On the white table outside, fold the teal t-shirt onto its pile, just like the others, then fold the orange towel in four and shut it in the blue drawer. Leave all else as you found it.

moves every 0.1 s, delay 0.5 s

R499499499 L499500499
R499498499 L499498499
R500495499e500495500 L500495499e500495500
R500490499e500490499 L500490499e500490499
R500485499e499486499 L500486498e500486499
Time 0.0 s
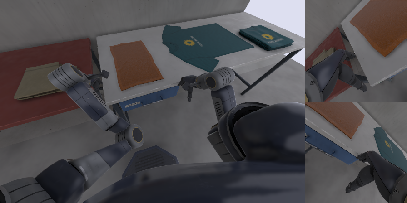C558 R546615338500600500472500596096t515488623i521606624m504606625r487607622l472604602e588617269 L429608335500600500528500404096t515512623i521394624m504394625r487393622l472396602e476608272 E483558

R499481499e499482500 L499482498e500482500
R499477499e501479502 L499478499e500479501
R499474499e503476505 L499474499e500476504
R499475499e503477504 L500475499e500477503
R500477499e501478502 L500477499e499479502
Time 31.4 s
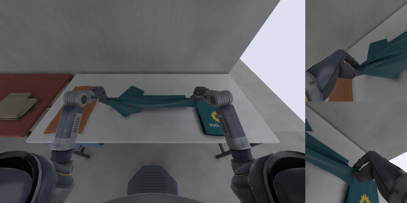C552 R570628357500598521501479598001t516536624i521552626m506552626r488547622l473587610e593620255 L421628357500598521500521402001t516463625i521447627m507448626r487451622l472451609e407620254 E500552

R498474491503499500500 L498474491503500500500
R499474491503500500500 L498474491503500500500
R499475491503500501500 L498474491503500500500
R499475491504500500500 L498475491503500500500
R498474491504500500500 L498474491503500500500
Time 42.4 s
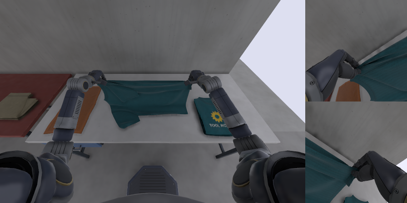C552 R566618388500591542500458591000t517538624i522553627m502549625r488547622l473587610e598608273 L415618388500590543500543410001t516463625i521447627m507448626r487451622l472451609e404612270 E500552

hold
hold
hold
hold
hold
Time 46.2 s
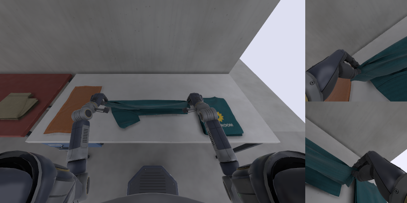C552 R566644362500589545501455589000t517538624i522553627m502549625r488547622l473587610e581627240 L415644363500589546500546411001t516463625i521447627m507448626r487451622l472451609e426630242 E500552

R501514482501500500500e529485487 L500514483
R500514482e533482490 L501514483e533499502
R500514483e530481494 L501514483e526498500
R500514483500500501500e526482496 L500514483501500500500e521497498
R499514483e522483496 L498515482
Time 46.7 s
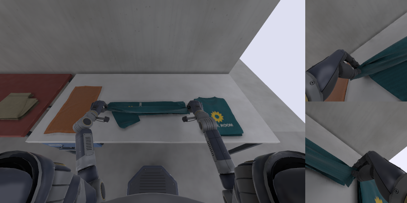C552 R566652353501588547500453588000t517538624i522553627m502549625r488547622l473587610e579627230 L415653354500588547500547412001t516463625i521447627m507448626r487451622l472451609e442633237 E500552

R499514483e519485497 L499515483
R500514483501500500500e516487498 L499514483
R501514483e514488499 L500514483501500500500
R500514483e512489499 L500514483
R499514483e510490500 L499514483
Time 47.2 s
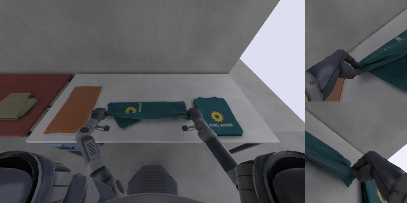C552 R566660344500588548500452588000t517538624i522553627m502549625r488547622l473587610e594618224 L415660345500588548500548412001t516463625i521447627m507448626r487451622l472451609e460632237 E500552

R500514483501500500500e509491500 L499514483500500500500
R500514483e508493500 L499514483e505498496
R499512484e506494500 L500513484501500500500
R499507490e503497500 L500508490
Re501499500
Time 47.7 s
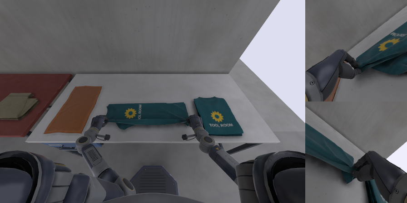C552 R566669335500587549500451587000t517538624i522553627m502549625r488547622l473587610e602611222 L415668336500587550500550413001t516463625i521447627m507448627r487451622l472451609e469630238 E500552

hold
hold
hold
hold
hold
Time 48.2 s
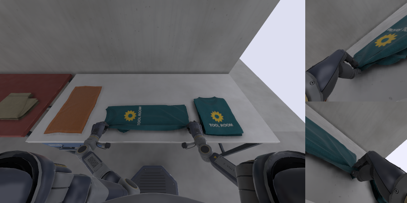C552 R566675328500587550500450587000t517538624i522553627m502549625r488547622l473587610e605608222 L415675328500586551500551414001t516463625i521447627m507448627r487451622l472451609e473628238 E500552

R499500499
hold
hold
hold
hold
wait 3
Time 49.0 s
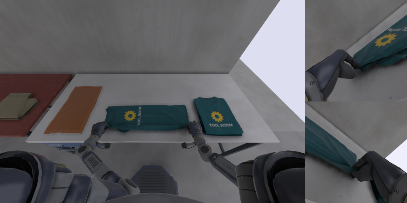C552 R566676328500587550500450587000t517538624i522553627m502549625r488547622l473587610e605608222 L415675328500586550500550414001t516463625i521447627m507448627r487451622l472451609e473628238 E500552

hold
R500492506e507496509 L499492506499500500500
R500484513e513492518 L499484513
R500481516499500500500e510494516 L499481516499500500500
R500481516e507495513 L500481516499500500500
R500481515499500500500e508493516 L499480516499500500500
R500481515499500500500 L499480515499500500500
R500481516499500500500 L499481515
R499481516499501500500 L500481516499500500500
R499482515499501500500 L500481516
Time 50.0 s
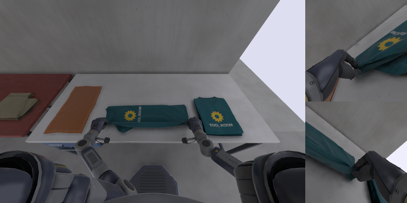C552 R566669334500587549500451587000t517538624i522553627m502549625r488547622l473587610e608605228 L415669334500587549500549413001t516463625i521447627m507448627r487451622l472451609e470629237 E500552

R500482515499500500500 L499481515
R500481516 L499481515499500500500
R500481516499500500500 L500480515
R500481515 L499480515499500500500
R500481515499500500500 L499481516
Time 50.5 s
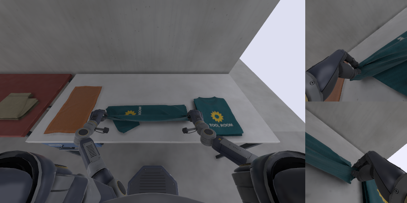C552 R566659343500589546501454589000t517538624i522553627m502549625r488547622l473587610e614600238 L415659343500589546500546411001t516463625i521447627m507448627r487451622l472451609e461632236 E500552

R500482515499500500500 L499481516499500500500
R500482516499500499500e504478526 L499481515
R500482516499500500500 L500481515499500500500
R500481515499500500500 L500481515
R500481515499500500500 L499480515499500500500
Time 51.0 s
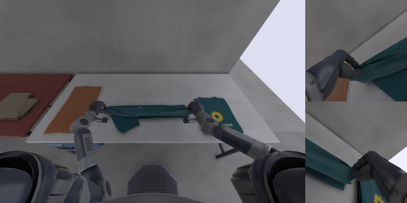C552 R566649352500590544500456590000t517538624i522553627m502549625r488547622l473587610e618592250 L415648352500590544499544410001t516463625i521447627m507448627r487451622l472451609e445633238 E500552

R500481515499500500500 L499480515
R500481515499500500500 L499481515499500499500e474489518
R500482515499500500500 L499481515
R500482516499500500500 L499481515499500500500
R500482515499500500500 L500481515
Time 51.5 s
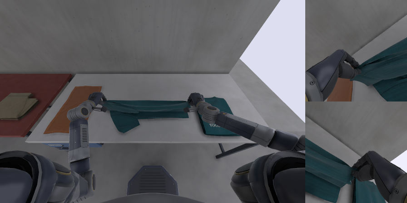C552 R566639361500591542500458591000t517538624i522553627m502549625r488547622l473587610e620581262 L415638361500591542499542409001t516463625i521447627m507448626r487451622l472451609e429631244 E500552

R500481515499501500500 L500480515499499500500
R500481515499501500500e493473518 L500480515
R500481515499500500500e493473517 L500480515499500500500
R500482515499500500500e492478514 L500482515e492491514
R500488516e491486514 L499487516e490485519
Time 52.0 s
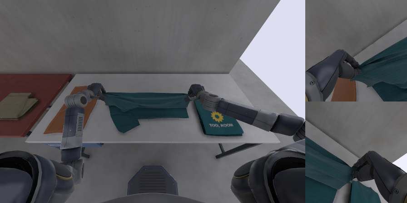C552 R566630370500592540500460592000t517538624i522553627m502549625r488547622l473587610e620569271 L415628370500592540500540408001t516463625i521447627m507448626r487451622l472451609e416625255 E500552

R500494517e490493515 L500493517
R500497518e492497512 L500496518
R501498517 L500497517
R500498517 L499496517
R500497517 L500495517
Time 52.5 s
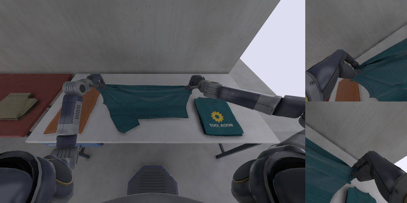C552 R566620379500593538501462593000t517538624i522553627m502549625r488547622l473587610e617556279 L415618379500592538500538408001t516463625i521447627m507448626r487451622l472451609e409618266 E500552

R500497517 L500496517
R501497517 L500496517
R500497517 L500496517
R500497517e486493514 L500496517
R500497517e485492514 L499496517
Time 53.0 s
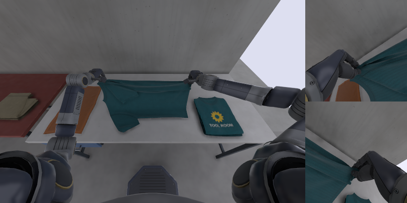C552 R566619389500593538501462593000t517538624i522553627m502549625r488547622l473587610e612554286 L415616390500593538500538407001t516463625i521447627m507448626r487451622l472451609e406611274 E500552

R501497516e486497513 L500496515
R500498509e491499508 L500497509
Re495500505
hold
hold
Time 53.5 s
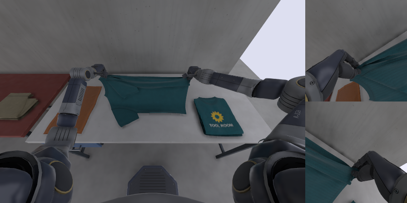C552 R566618400500593538501462593000t517538624i522553627m502549625r488547622l473587610e606552293 L415614400500593538500538407001t516463625i521447627m507448626r487451622l472451609e407605283 E500552

hold
hold
hold
R501500498
hold
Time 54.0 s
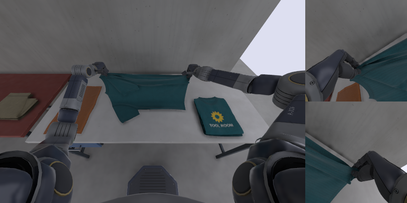C552 R566617403500593538501462593000t517538624i522553627m502549625r488547622l473587610e602550296 L415613404500592538500538408001t516463625i521447627m507448626r487451622l472451609e407602286 E500552

hold
hold
hold
R500498499
Re497500501 L500498499e498500504
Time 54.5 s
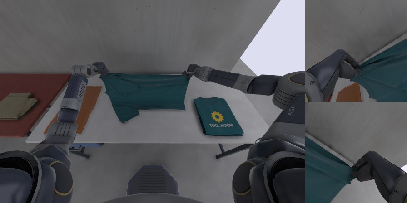C552 R566618403500593538501462593000t517538624i522553627m502549625r488547622l473587610e603550295 L415614404500592538500538408001t516463625i521447627m507448626r487451622l472451609e407602286 E500552

Re497501501 Le498503505
Re497501500 Le498506506
Re497501500 Le498508507
Re496502500 Le498508507
R500499498e496502499 Le498507507
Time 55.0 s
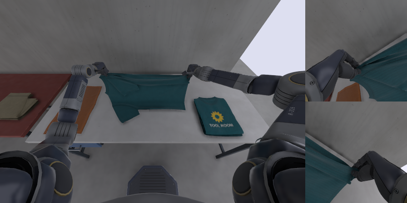C552 R566617403500593538501462593000t517538624i522553627m502549625r488547622l473587610e603550295 L415613404500592538500538408001t516463625i521447627m507448626r487451622l472451609e407602286 E500552

Re496503500 L500499498e499507506
Re497503500 L500499498500500500500e499505505
R501499498e497503501 Le500503504
Re498502501
hold
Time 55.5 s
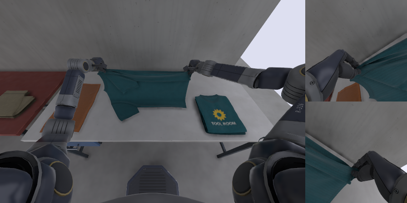C552 R566609403500593538501462593000t517538624i522553627m502549625r488547622l473587610e602542295 L415605404500592538500538408001t516463625i521447627m507448626r487451622l472451609e406598288 E500552

hold
L500500499
R500500499
R500500498 L500500498
R500500491 L500500491
